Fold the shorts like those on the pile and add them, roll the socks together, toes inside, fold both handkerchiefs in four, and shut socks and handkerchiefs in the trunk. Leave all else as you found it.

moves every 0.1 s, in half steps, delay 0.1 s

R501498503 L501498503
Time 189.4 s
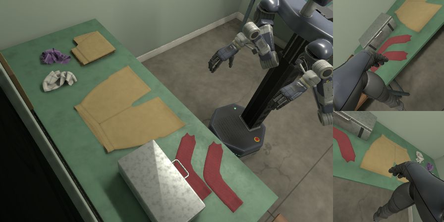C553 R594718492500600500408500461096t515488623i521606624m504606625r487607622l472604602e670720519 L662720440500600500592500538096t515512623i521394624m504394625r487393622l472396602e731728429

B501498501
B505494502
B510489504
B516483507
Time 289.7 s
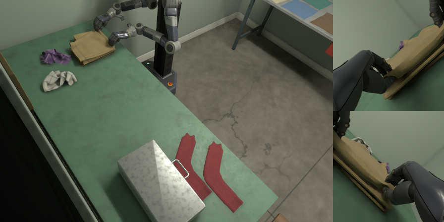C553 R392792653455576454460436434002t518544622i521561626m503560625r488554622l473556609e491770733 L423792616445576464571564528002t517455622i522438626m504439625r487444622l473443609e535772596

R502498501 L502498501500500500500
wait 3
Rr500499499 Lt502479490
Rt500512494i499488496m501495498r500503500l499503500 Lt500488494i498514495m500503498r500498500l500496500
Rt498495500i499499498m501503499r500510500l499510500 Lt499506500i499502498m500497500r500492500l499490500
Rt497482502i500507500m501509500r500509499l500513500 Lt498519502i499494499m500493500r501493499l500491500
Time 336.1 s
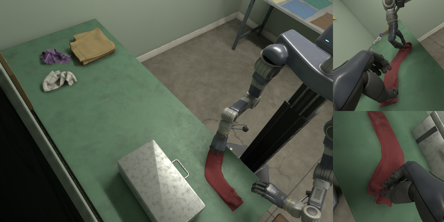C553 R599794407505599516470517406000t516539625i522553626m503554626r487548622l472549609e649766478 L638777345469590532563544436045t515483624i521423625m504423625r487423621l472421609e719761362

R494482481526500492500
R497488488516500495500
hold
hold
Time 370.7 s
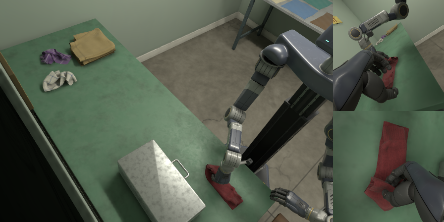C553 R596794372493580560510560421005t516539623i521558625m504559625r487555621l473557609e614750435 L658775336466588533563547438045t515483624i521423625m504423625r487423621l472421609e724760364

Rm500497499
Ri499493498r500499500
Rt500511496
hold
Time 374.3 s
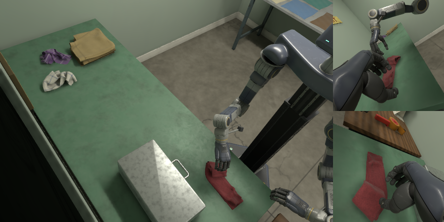C553 R595779381502599487516486402041t514519624i521575625m504575625r487575622l472577609e630765463 L658775336466588533563547438045t515483624i521423625m504423625r487423621l472421609e724760364

R496500529480500497500
hold
R502500501
hold
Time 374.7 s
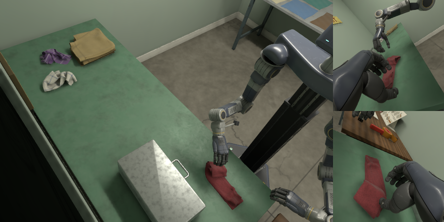C553 R594779385504597474516474405041t514519624i521575625m504575625r487576622l472577609e637766469 L658775336466588533563547438045t515483624i521423625m504423625r487423621l472421609e724760364

hold
hold
R503514512491508498500t501499500i500501500m500501500r500501500l501501500
R507530520483516500500t501498500i500502500m500502500r500502500l501502500
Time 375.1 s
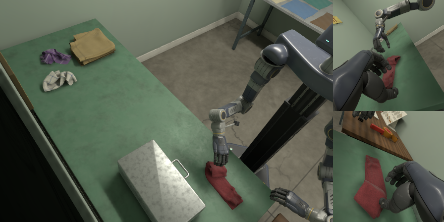C553 R595779385504596474515474405041t514519624i521575625m504575625r487576622l472577609e637766469 L658775336466588533563547438045t515483624i521423625m504423625r487423621l472421609e724760364

R509536524481518498500l500502500
R509534522481520498500t500498500i500502500m500502500r501502500l500502500
R507534518480520500500
R505532514482518501500t500498500l500501500
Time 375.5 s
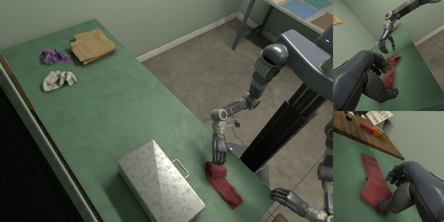C553 R596787389500592460501460408046t515517624i521577625m504577625r488578622l472580609e651766477 L658775336466588533563547438045t515483624i521423625m504423625r487423621l472421609e724760364

R503530510484516501500i500501500r500501500l500501500
R502530507487514498500
R502528501493508500500
R501526498
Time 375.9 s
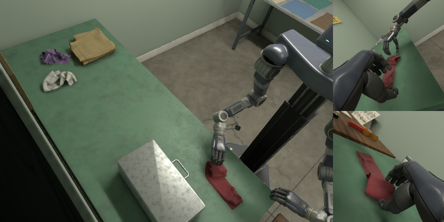C553 R596793390495587451491450414048t515515624i521578625m504578625r488579622l472581609e660764482 L658775336466588533563547438045t515483624i521423625m504423625r487423621l472421609e724760364

R501522496500500500500
R500520493
R501512496
hold
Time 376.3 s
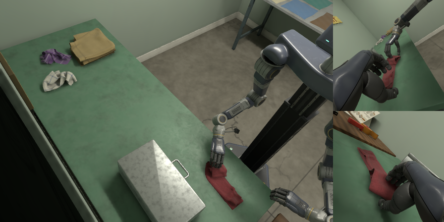C553 R596798388495587450491450414047t515516624i521578625m504578625r488579622l472581609e660764482 L658775336466588533563547438045t515483624i521423625m504423625r487423621l472421609e724760364

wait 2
R500504500t500502500i500499500m500499500r500494500l500494500
R500506497500502500500t500506500i500497500m500498500
R500508497t500511499i500494500m500497500
R500506497m500497500r500497500l500497500
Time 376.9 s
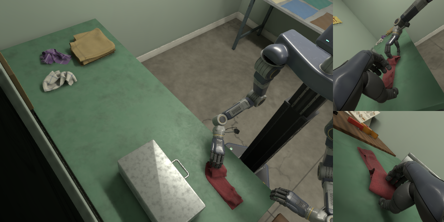C553 R596798388494587451490450414043t515519624i521577625m504577625r488574622l472576609e659764482 L658775336466588533563547438045t515483624i521423625m504423625r487423621l472421609e724760364

R501502496t501510498i500493499m500495499r500497500l500497500
R501500498t501509498i500493499m500494499r500495500l500496500
R501500498t501508498i500494499l500496500
R501502498t500505499i500495499m500496499r500496500l500496500
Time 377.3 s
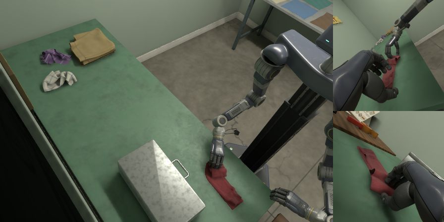C553 R596799387494587451490450414024t516532622i521569624m504571624r488570622l472572609e659764482 L658775336466588533563547438045t515483624i521423625m504423625r487423621l472421609e724760364

R500502497t500504500m500497500r500497500l500496500
R500500497t500503500i500497500m500497500r500497500
R501500498t500503500m500497500r500497500l500497500
R501502498t500503500i500497500m500497500r500497500l500497500
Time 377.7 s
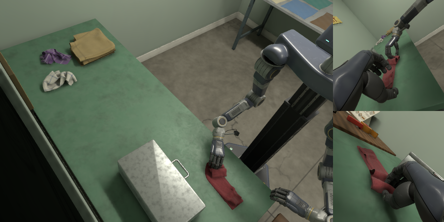C553 R596800386494587451490450414013t516537621i521564624m504567624r488566622l472567609e658764482 L658775336466588533563547438045t515483624i521423625m504423625r487423621l472421609e724760364

R500502497t500503500i500497500m500497500r500497500l500497500
R500502497t500503499i500496500m500497500r500497500l500497500
R500502497t500504499m500497500r500497500l500497500
Ri500496499m500497500r500497500
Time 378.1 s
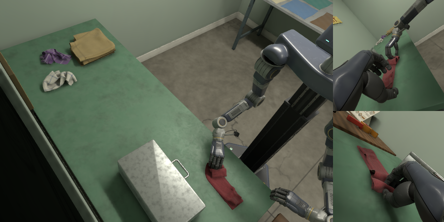C553 R596801385494587451490450414008t516540621i521561624m504563624r488562622l472564609e658764482 L658775336466588533563547438045t515483624i521423625m504423625r487423621l472421609e724760364

R500500500t500504499l500498500
Rt500504499i499496499m500497500r500498500l500498500
R502500501t500505499
Ri500496499
Rt500506498i500495499m501497499r500498500l501498500
Ri500494499
hold
Rt500506498m500497499r500498500l500499500
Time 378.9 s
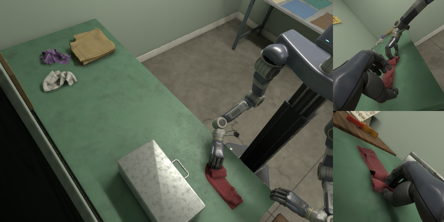C553 R596801385494587451490450414004t516541622i521559625m504560625r488557622l473558609e657764481 L658775336466588533563547438045t515483624i521423625m504423625r487423621l472421609e724760364

Rt500507498
Ri500494498
Rm500497499l500499500
hold
hold
Rt500508497
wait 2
R502482497510492500500
R500466493523484500500
R500462490528482499500m500497499
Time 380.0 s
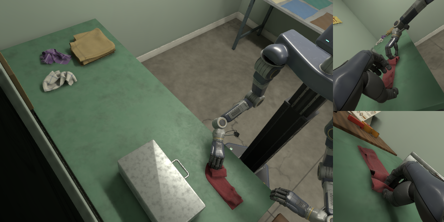C553 R596799384496588453492453412004t516541622i521559625m504559625r488556622l473557609e656765481 L658775336466588533563547438045t515483624i521423625m504423625r487423621l472421609e724760364

R502466491531482498500
R503468490530484500500
R505472486529484502500
R505476484528482503500
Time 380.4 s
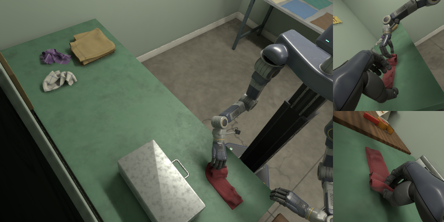C553 R596793383501597474504474404004t516540622i521559625m504559625r488556622l473557609e645766474 L658775336466588533563547438045t515483624i521423625m504423625r487423621l472421609e724760364

R506480482529482504500r500499500
R506484479529482504500
R507486478529482504500
R510490477528484506500
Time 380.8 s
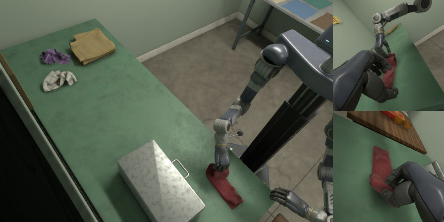C553 R597788379500600496517496402004t516540622i521559625m504559625r488555622l473557609e632765464 L658775336466588533563547438045t515483624i521423625m504423625r487423621l472421609e724760364

R511494476527484508500
R510494473527482508500
R512496471528482509500e451470446
R512500471527484510500
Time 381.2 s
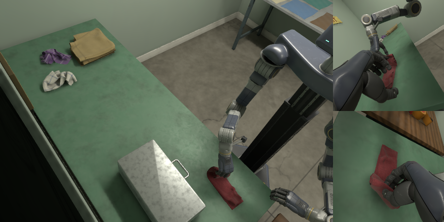C553 R599787374494598517530518406003t516540622i521559625m504559625r488555622l473557609e621761453 L658775336466588533563547438045t515483624i521423625m504423625r487423621l472421609e724760364

R510502473527484510500
R513508472526482512500
R513514470525482514500
R512516471523484512500
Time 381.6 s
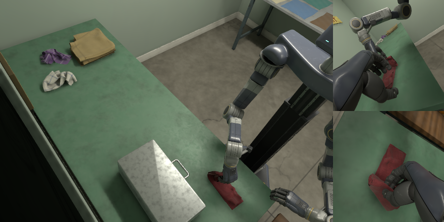C553 R601788368483592536539540417003t516540622i521559625m504559624r488555622l473557609e614753441 L658775336466588533563547438045t515483624i521423625m504423625r487423621l472421609e724760364

R513518472522486511500
R512524474519486512500
R510526477516488509500
R507516488508492506500
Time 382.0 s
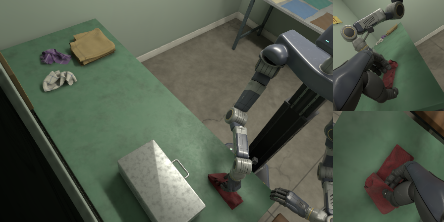C553 R603792362470582549543558430003t516540622i521559625m504559624r488555622l473557609e613745428 L658775336466588533563547438045t515483624i521423625m504423625r487423621l472421609e724760364

hold
R500500503
hold
hold
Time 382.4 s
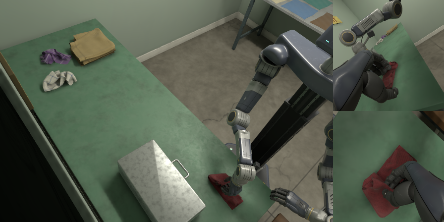C553 R603794360466579551544562434003t516540622i521559625m504559624r488555622l473557609e614743425 L658775336466588533563547438045t515483624i521423625m504423625r487423621l472421609e724760364

hold
hold
R496486509500506500500
R491474518500510500500
R488470523500512500500
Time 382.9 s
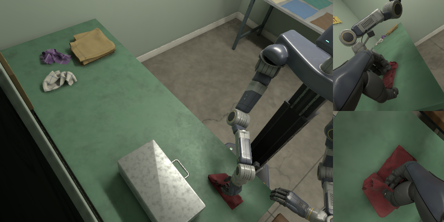C553 R603793360467579552542561433003t516540622i521559625m504559624r488555622l473557609e614743426 L658775336466588533563547438045t515483624i521423625m504423625r487423621l472421609e724760364

R488474523500512500500
R488478523498514499500
R488482526498516499500
R486484529498516499500
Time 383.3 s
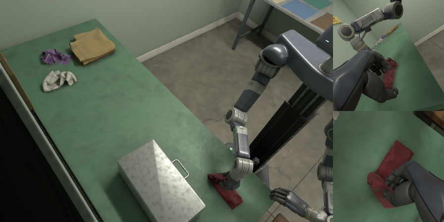C553 R601788365472580554536561429003t516540622i521559625m504559624r488555622l473557609e612745429 L658775336466588533563547438045t515483624i521423625m504423625r487423621l472421609e724760364

R486486532498516499500
R488490533498518499500
R486492532498516499500
R492496521498510499500
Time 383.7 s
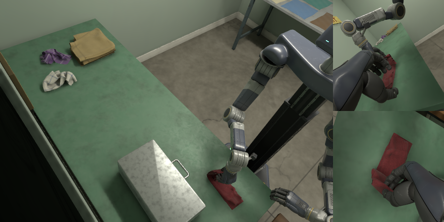C553 R598785371480581556527559424003t516540622i521559625m504559624r488555622l473557609e611748434 L658775336466588533563547438045t515483624i521423625m504423625r487423621l472421609e724760364

hold
hold
R502498501
hold
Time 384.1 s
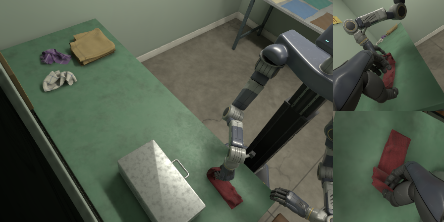C553 R597785374483581556524558422003t516540622i521559625m504559624r488555622l473557609e611749436 L658775336466588533563547438045t515483624i521423625m504423625r487423621l472421609e724760364

hold
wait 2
R505508494509496504500
R510518483517490508500
R514520478518488509500
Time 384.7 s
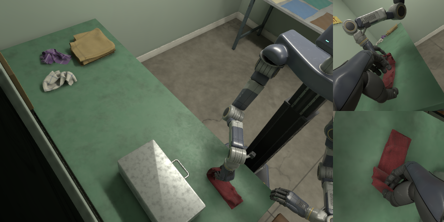C553 R597785373481579558524561424003t516540622i521559625m504559624r488555622l473557609e611748435 L658775336466588533563547438045t515483624i521423625m504423625r487423621l472421609e724760364

R516516479515488506500
R516510479512490504500
R517506478508490503500
R517504478503490502500
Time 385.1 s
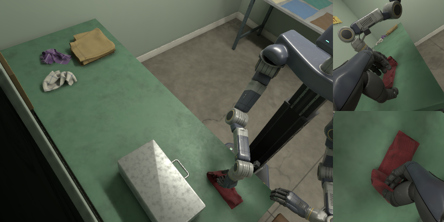C553 R600789368473570566527571435003t516540622i521559625m504559624r488555622l473557609e612743426 L658775336466588533563547438045t515483624i521423625m504423625r487423621l472421609e724760364

R517506478502492501500
R518506479500492500500
R517506478496492499500
R516506479496492499500
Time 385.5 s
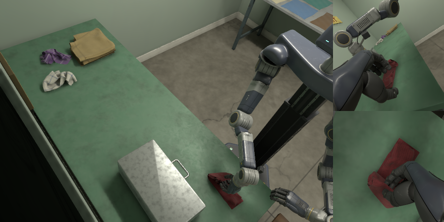C553 R603790363467568565531573439003t516540622i521559625m504559624r488555622l473557609e615738420 L658775336466588533563547438045t515483624i521423625m504423625r487423621l472421609e724760364

R514506481495492496500
R517506480494492495500
R516508482491494496500
R514508481489494494500
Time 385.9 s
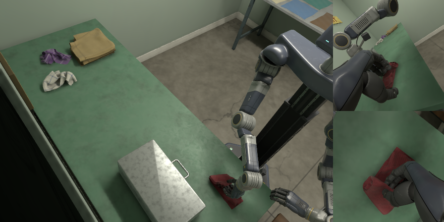C553 R606792357465571561536570438003t516540622i521559625m504559624r488555622l473557609e617736417 L658775336466588533563547438045t515483624i521423625m504423625r487423621l472421609e724760364

R513508482489494494500m500497499
R510504490492496497500
hold
Ri499494498
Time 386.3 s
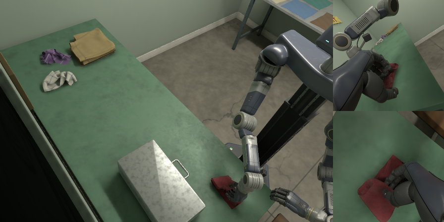C553 R609794353465576554541564435003t516540622i521559625m504558625r488555622l473557609e618737417 L658775336466588533563547438045t515483624i521423625m504423625r487423621l472421609e724760364

hold
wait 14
R499498504
R498496506t500503499i500497499m500500499r500503500l500503500
R498496506t499494501i500503500m500505500r500508500l500507500
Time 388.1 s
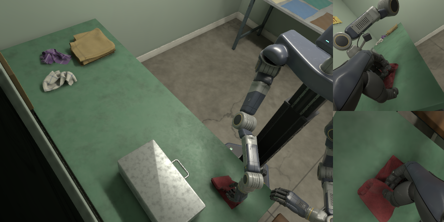C553 R609794353465577554541564435003t516540622i520559625m504558625r488555622l473557609e618737417 L658775336466588533563547438045t515483624i521423625m504423625r487423621l472421609e724760364

R498496506t499487502i501507501m500508501r500507499l499511500
R498496506t499487502i501508501m500507501r500508499l500509500
R500496507r500506500
R501496506t500497500i500502500
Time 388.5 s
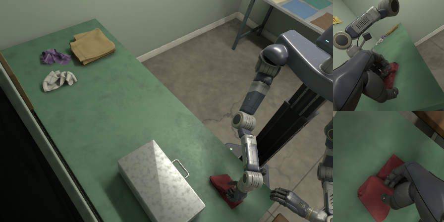C553 R608793354465577554541564435023t515528624i521566626m504566625r488564621l472568609e618737418 L658775336466588533563547438045t515483624i521423625m504423625r487423621l472421609e724760364

hold
hold
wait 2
R510496487t500499500i500501500m500501500r500501500l500501500
R520492473t500498500i500502500m500502500r500503500l500503500
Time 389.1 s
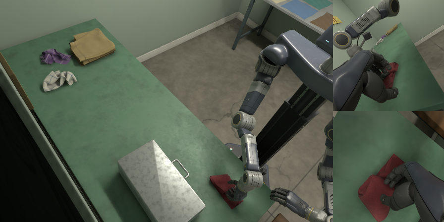C553 R609793354465577554541564435025t515527624i521567625m504567625r488567622l472569609e617738418 L658775336466588533563547438045t515483624i521423625m504423625r487423621l472421609e724760364

R518486476495502496500i500502500
R508478489490504493500t500496500i500503500m500503500r500504500l500504500
R499458502481508488500i500503500r500502500 L500498503
R496442509475512486500t500497500i500503500m500503500r500502500l500503500
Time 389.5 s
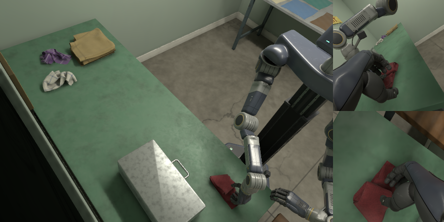C553 R612789349469580551542559431031t515524624i521570625m504570625r488571622l472573609e619735415 L658775336466588533563547438045t515483624i521423625m504423625r487423621l472421609e724760364

R493452512472512484500
R493468512472510484500t500498500i500502500m500502500r500502500
R492482517471508486500i500501500
R490486520469506484500i500501500m500501500l500501500
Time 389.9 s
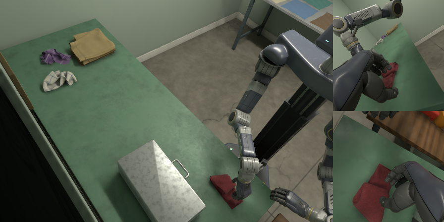C553 R611781350483592534541538417036t515521624i521573625m504572625r488573622l472575609e615743425 L658775336466588533563547438045t515483624i521423625m504423625r487423621l472421609e724760364

R485490526469504484500t500499500
R483490530468504486500t500499500i500501500m500501500r500501500l500502500
R481492536468504486500
R478494539468504486500t500498500i500501500m500501500r500502500
